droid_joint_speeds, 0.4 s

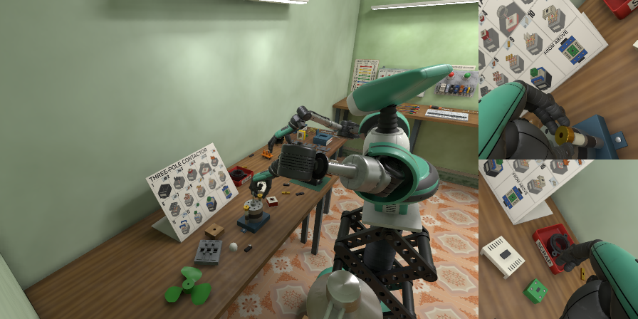R joints 59 54 -39 122 59 -85 31, 494 -169 1007, 0 0 -100, 94 34 0, 88, tips 15 -5 125, 24 98 125, 7 98 126, -10 40 66, -21 39 59. L joints 123 40 -126 123 53 -69 89, 487 132 919, 4 19 -98, -100 2 -4, 16, tips 16 -30 124, 24 -62 125, 6 -61 125, -10 -40 60, -21 -39 55. Torso joints 242. Base. Camera 112 1028 1578, 42 -79 -44, -89 -45 -4

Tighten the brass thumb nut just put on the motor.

[0.01, 0.00, 0.00, 0.00, 0.00, -0.01, 0.00, 0.08, 0.000, 0.000, 0.000, 0.000, 0.000, 0.000, 0.000, 0.000, 0.000, 0.000, 0.000, 0.000, 0.000, 0.000, 0.000, 0.00, 0.39, 0.04, -0.25, 1.00, 0.96, -2.57, 0.98, 0.000, 0.000, 0.000, 0.000, 0.000, 0.000, 0.000, 0.000, 0.000, 0.000, -0.002, -0.003, -0.003, -0.003, -0.006, -0.001, 0.000, 0.000, 0.000]
